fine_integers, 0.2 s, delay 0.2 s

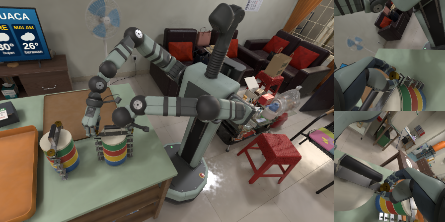R 602 -161 214, -1 0 -100, 81 58 -1, 19, tips 12 24 104, 20 55 106, 6 55 105, -9 35 49. L 479 -83 214, 0 0 -100, 69 72 0, 18, tips 13 -24 104, 19 -57 105, 6 -55 105, -8 -34 50. Base. Camera 775 330 810, -59 -45 -67, -71 69 15
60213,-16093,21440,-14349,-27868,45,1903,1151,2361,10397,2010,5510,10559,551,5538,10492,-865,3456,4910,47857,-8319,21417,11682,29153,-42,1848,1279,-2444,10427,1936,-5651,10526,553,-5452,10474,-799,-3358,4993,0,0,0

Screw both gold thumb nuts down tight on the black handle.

60232,-16020,21448,-16233,-26866,121,403,1389,2670,10311,1910,5123,10471,553,5340,10410,-867,3611,4788,47819,-8268,21456,13698,28280,-31,447,1272,-2735,10322,1944,-5463,10426,554,-5266,10483,-903,-3538,4875,-6,-1,1
